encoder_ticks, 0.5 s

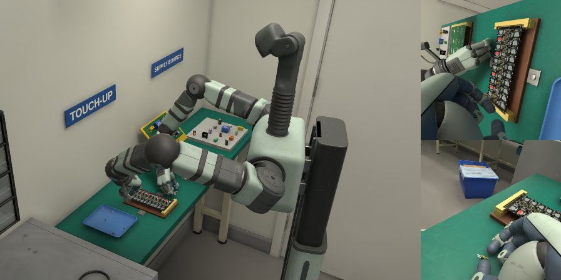R joints 107 15 5 87 -37 -53 -63, 382 -137 -1, -58 -1 -81, 0 100 -1, 4, tips 14 27 91, 15 51 91, 6 37 63, -8 34 55. L joints 118 17 33 91 -3 -32 -126, 521 31 77, 37 -15 -92, 52 85 7, 4, tips 14 -27 91, 15 -51 92, 5 -37 62, -8 -34 55. Torso joints 688. Base. Camera 89 1257 1049, 11 -86 -49, -98 -18 8
3270,2219,2109,3034,1626,1442,1326,4,14,27,91,15,51,91,6,37,63,-8,34,55,3393,2238,2421,3084,2008,1684,620,4,14,-27,91,15,-51,92,5,-37,62,-8,-34,55,688,0,0,2048

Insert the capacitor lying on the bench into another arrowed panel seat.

3274,2216,2109,3042,1627,1448,1326,4,14,27,91,15,51,91,6,37,63,-8,35,56,3394,2239,2421,3084,2008,1684,620,4,14,-27,91,15,-51,92,5,-37,63,-8,-34,55,688,0,0,2048
